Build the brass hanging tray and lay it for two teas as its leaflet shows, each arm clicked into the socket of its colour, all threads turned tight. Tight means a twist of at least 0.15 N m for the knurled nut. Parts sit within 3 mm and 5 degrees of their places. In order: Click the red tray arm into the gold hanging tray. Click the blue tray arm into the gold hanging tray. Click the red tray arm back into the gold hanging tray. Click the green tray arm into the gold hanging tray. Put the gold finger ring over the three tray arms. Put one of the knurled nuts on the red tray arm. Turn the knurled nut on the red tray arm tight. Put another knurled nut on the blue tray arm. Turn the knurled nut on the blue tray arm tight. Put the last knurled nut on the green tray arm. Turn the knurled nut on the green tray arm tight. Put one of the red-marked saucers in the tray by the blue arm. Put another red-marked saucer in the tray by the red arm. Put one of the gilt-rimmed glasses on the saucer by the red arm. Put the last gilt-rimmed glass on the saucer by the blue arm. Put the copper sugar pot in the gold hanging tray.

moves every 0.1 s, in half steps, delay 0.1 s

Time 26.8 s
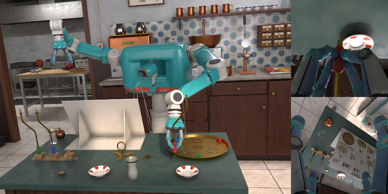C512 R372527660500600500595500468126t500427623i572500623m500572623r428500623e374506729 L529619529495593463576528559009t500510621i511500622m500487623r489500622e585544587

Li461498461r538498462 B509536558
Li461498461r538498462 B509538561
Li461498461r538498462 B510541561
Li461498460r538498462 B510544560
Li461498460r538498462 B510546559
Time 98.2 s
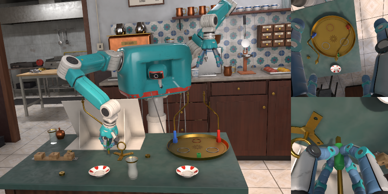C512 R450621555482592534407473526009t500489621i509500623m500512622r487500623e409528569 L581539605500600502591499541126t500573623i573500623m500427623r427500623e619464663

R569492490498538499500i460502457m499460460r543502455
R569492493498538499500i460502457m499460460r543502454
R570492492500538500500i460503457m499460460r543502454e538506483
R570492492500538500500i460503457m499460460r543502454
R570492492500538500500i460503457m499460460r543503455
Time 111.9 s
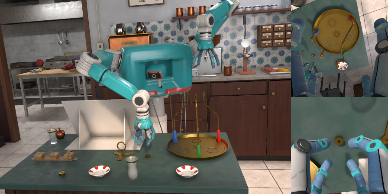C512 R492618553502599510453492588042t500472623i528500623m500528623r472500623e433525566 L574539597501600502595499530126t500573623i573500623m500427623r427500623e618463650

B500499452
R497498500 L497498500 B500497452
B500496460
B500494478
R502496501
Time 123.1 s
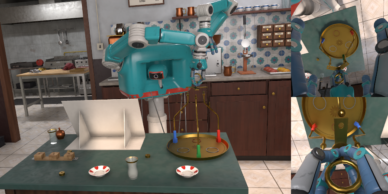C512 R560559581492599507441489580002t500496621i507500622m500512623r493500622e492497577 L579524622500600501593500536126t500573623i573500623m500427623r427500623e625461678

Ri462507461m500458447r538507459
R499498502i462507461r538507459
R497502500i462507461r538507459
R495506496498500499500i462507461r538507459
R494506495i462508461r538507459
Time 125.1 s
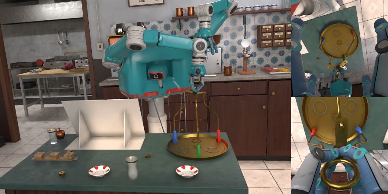C512 R558566578494600505440492580002t500495621i507500622m500511621r493500622e490500574 L579524622500600501593500536126t500573623i573500623m500427623r427500623e625461678

R499496502i463508462m500459448r538507459
Ri463508462r538507459
Ri463507461r538507459
Rt500518487i463508462r538507459
Ri463508462r538507459
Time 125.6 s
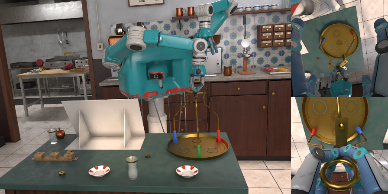C512 R558566578493600505440492580002t500495621i507500622m500511621r493500622e490500574 L579524622500600501593500536126t500573623i573500623m500427623r427500623e625462678

Ri463508462r538507459
R497498503i463508462r538507459
R497500503i463508462m500459449r538507459
R497502503i463508462r538507459
R497504503i463508462r538507459
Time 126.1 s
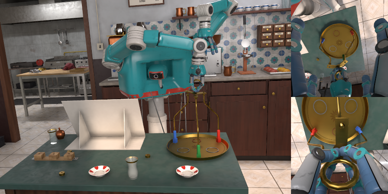C512 R558566578494600505440492580002t500495621i507500622m500511621r493500622e490500574 L579524622500600501593500536126t500573623i573500623m500427623r427500623e625461678

Ri463508462r538507459
Ri463508462r538507459
Ri463508462r538507459
R496500502i463508462r538507459
Ri463508462r538507459
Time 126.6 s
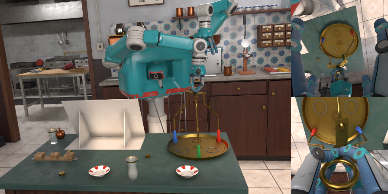C512 R558566578494600505440492580002t500495621i507500622m500511621r493500622e490500574 L579524622500600501593500536126t500573623i573500623m500427623r427500623e625461678

R497500503i463508462r538507459
R496498505i463508462r538507459
R497500503i463508462r538507459
R499502502i463508462r538507459
Ri463508462r538507459
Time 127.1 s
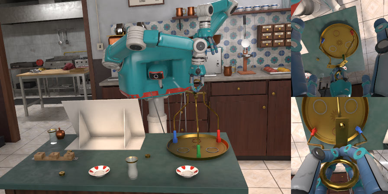C512 R558566578494600505440492580002t500495621i507500622m500511621r493500622e490500574 L579524622500600501593500536126t500573623i573500623m500427623r427500623e625462678

R499504502t500518486i463508462r538507459
Ri463508462r538507459
R500502503i463508462r538507459
R502500501i463508462r538507459
Ri463508462r538507459
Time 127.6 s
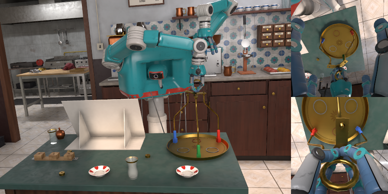C512 R558566578494600505440492580002t500495621i507500622m500511621r493500622e490500574 L579524622500600501593500536126t500573623i573500623m500427623r427500623e625461678

R500498500i463508462r539507459
R498498499i463508462r538507459
R500498500i463508462r538507459
R502502501i463508462m500459450r538507459
R502504501i463508462r538507459
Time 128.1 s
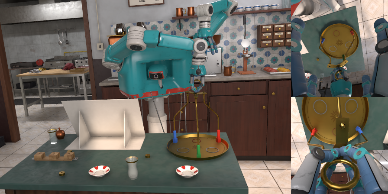C512 R558566578494600505440492580002t500495621i507500622m500511621r493500622e490500574 L579524622500600501593500536126t500573623i573500623m500427623r427500623e625462678

R500506500i463508462r538507459
Ri463508462r538507459
R500504500497500500500t500518487i463508462r538507460
R500504500i463508462r538507460
R500504500497500497500i463508462r538507460
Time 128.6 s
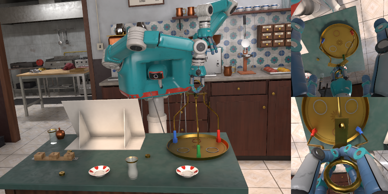C512 R558567578494600504440493580002t500496621i507500622m500511621r493500622e491500574 L579524622500600501593500536126t500573623i573500623m500427623r427500623e625461678

R500504500i463508462r538507460
R500506500497500497500i463508462r538507460
R500506500497500497500i463508462r538507460
R500498500502500501500i463508462r538507460
Ri463508462r538507460
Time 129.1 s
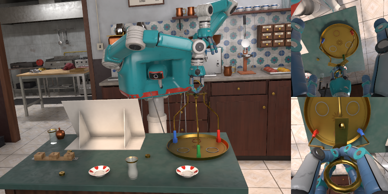C512 R558567578496600502440496580002t500495621i507500622m500511621r493500622e489499574 L579524622500600501593500536126t500573623i573500623m500427623r427500623e625461678

Ri463508462r538507460
Ri463508462r538507460
Ri463508462r538507460
Rt500512492i472504477m500468473r529504476
Rt500502499i495501498m500493497r506501498
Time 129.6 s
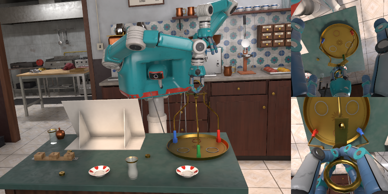C512 R558567578495600503440495580002t500495621i507500622m500511621r493500622e490500574 L579524622500600501593500536126t500573623i573500623m500427623r427500623e625462678

Rt500499500i501500500m500501500r499500500
Rt500497500i502500500m500502500r498500500
Rt500497499i503500499m500502499r497500499
Rt500493500i506500499m500505499r493500499
Rt500485501i516500500m500515500r483500499
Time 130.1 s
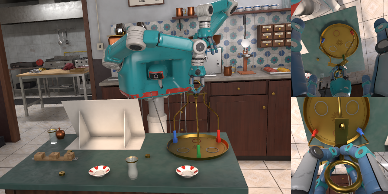C512 R558567578495600503440495580009t500492621i510500623m500515622r490500623e490500574 L579524622500600501593500536126t500573623i573500623m500427623r427500623e625462678

Rt500486502i514500501m500515501r486500501
Rt500490501i510500501m500508501r490500501
Rt500495501m500500501
hold
hold
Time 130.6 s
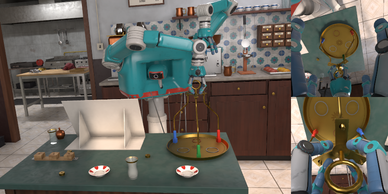C512 R558567578495600503440495580037t500477623i524500623m500527623r476500623e490500574 L579524622500600501593500536126t500573623i573500623m500427623r427500623e625461678

R500484503t500498500i501500500m500499500r499500500
R499468502
R500452500t500499500
R500444500
R499434502
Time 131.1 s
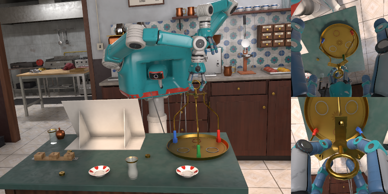C512 R558562578495600503440495580038t500474623i525500623m500525623r475500623e489497575 L579524622500600501593500536126t500573623i573500623m500427623r427500623e625462678

R498430499
R498436490500498500500
R494454476500494500500t500498500i502500500m500502500r498500500
R479486453500484500500
R462516433498472499500i502500500r498500500
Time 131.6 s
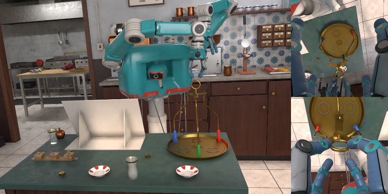C512 R558546576495600503438495579038t500474623i526500623m500526623r474500623e488491577 L579524622500600501593500536126t500573623i573500623m500427623r427500623e625461678

R452538436498466499500
R450546447498464499500
R450548463498464499500
R450548473500464500500
R449548480501464498500
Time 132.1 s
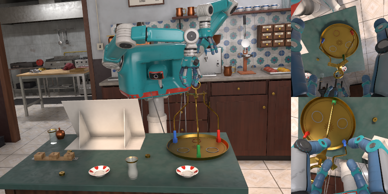C512 R547556560495600501418496557042t500472623i528500623m500527623r473500623e477497569 L579524622500600501593500536126t500573623i573500623m500427623r427500623e625462678

R449550488500464497500
R450548494498464499500
R450546500500464500500
R453546502500464500500
R454548505501464498500
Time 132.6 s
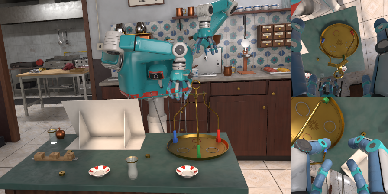C512 R533569557496600499404497526042t500472623i528500623m500527623r472500623e464504563 L579524622500600501593500536126t500573623i573500623m500427623r427500623e625462678

R455548506500464497500
R455546506498464499500
R457546508500464500500
R457548508501464498500e467518496
R458550506501462498500e464522496
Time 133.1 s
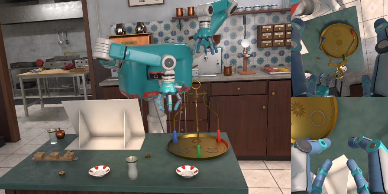C512 R521583558498600499400498492042t500472623i528500623m500527623r472500623e453510560 L579524622500600501593500536126t500573623i573500623m500427623r427500623e625462678

R458550506500462500500e467528496
R458554506500464500500e469528497
R459556505501464498500
R459556505501464498500
R458558503500464500500
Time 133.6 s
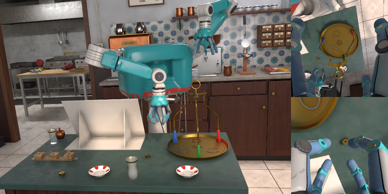C512 R510598559499600499409499459042t500472623i528500623m500527623r472500623e444517559 L579524622500600501593500536126t500573623i573500623m500427623r427500623e625461678

R459562505500464500500
R459566505500464500500
R459568502501464498500
R460572500501466498500
R467568501500472500500
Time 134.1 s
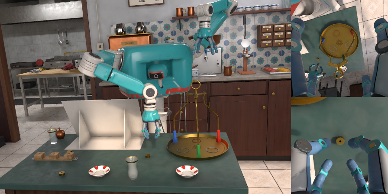C512 R500615560500600500428500431042t500472623i528500623m500527623r472500623e436526559 L579524622500600501593500536126t500573623i573500623m500427623r427500623e625461678

R477560502500478500500
R487544500500484500500e506520500
R492530501500488500500
R497514500
hold
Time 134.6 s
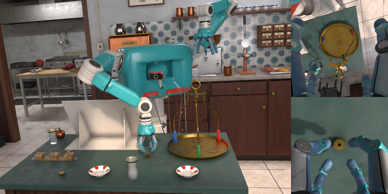C512 R494630559500600500443500418042t500472623i528500623m500527623r472500623e435533560 L579524622500600501593500536126t500573623i573500623m500427623r427500623e625462678

hold
hold
R500506500
R499516502
R497522500
R497522500
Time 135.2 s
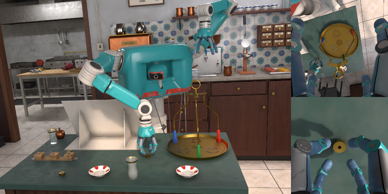C512 R494633559500600500443500418042t500472623i528500623m500527623r472500623e436535560 L579524622500600501593500536126t500573623i573500623m500427623r427500623e625462678

R499520502
R499516502t500504500i496500500m500495500r504500500
R500510500t500505500i495500500m500494500r505500500
R499506502t500505500i495500500r505500500
Rt500505500i495500500m500494500r505500500
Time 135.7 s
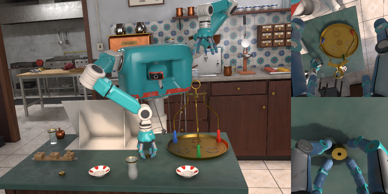C512 R494638559500600500443500418036t500475623i525500623m500524624r475500623e437539560 L579524622500600501593500536126t500573623i573500623m500427623r427500623e625462678

Rt500505500i495500500m500494500r505500500
Rt500505500i495500500m500494500r505500500
Rt500505500i495500500m500494500r505500500
Ri495500500m500494500r505500500
Rt500500499i499500500m500499499r506500500
